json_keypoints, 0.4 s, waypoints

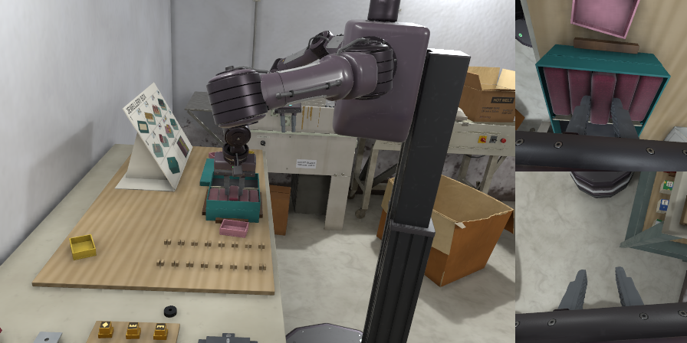R 360 -636 73, -16 25 -96, 84 55 0, 38. L 387 87 88, 8 -29 -95, 96 28 0, 28. Base. Camera 85 1108 592, 21 -90 -38, -97 -25 6
{"right": {"points": [379.2, -665.6, 187.4, 335.9, -651.7, 72.7, 384.0, -620.2, 72.7]}, "left": {"points": [376.9, 121.3, 202.4, 409.9, 93.3, 88.0, 364.2, 80.2, 87.9]}, "base": [0.0, 0.0, 0.000]}

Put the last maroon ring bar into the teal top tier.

{"right": {"points": [379.3, -665.6, 187.3, 335.9, -651.7, 72.6, 384.1, -620.2, 72.7]}, "left": {"points": [377.7, 121.7, 202.0, 418.0, 95.7, 87.6, 357.8, 78.5, 87.4]}, "base": [-0.1, -0.2, 0.000]}
